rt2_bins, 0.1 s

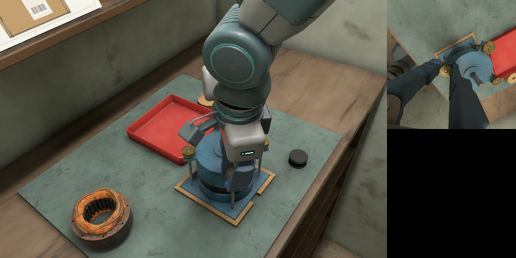R 478 -188 122, 7 -13 -99, 41 -90 15, 24. Camera 412 180 545, 25 -71 -66, -96 -28 -6

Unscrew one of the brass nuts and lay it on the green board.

0 130 130 128 127 130 167 254
